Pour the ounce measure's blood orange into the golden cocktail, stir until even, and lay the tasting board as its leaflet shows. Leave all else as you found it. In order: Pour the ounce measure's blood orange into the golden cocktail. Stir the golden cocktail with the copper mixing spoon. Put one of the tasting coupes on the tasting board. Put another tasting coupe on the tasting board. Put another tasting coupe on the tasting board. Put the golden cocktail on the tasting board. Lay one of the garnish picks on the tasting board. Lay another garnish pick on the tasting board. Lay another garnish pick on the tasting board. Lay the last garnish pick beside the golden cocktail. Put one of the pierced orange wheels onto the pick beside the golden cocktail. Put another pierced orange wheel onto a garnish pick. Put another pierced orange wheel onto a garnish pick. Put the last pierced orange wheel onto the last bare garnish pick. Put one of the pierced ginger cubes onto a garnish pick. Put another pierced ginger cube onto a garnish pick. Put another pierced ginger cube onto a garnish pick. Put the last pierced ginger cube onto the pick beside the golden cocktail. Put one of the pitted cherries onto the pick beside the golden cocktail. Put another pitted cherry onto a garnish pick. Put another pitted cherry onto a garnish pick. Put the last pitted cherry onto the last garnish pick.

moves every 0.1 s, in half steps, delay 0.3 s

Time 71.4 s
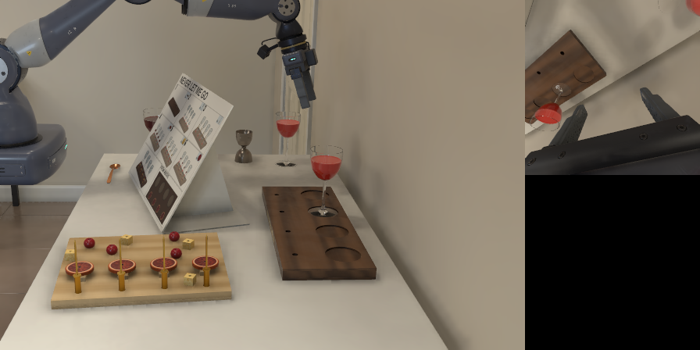C518 R528578637530595494517501599088e429509623

R478522617500480500500
R478526610502480499500
R479530603502482499500
R482530585500488500500
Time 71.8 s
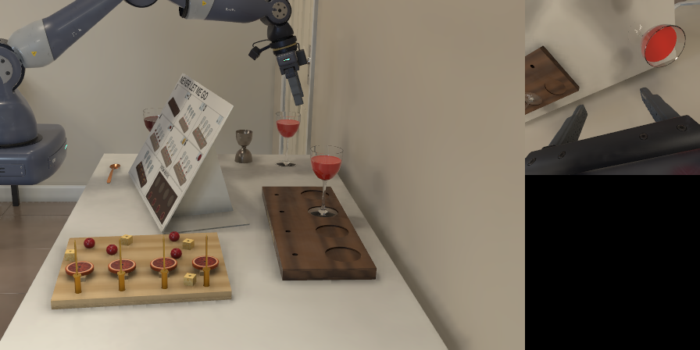C518 R524582663531595499502501600088e428513635

R486530566500492500500
R490524541
R495518519
R496508506
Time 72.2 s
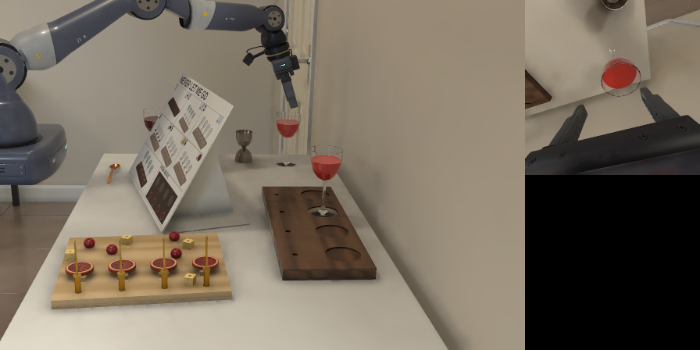C518 R521589683531595502492501600088e428521644

hold
R499498498
hold
hold
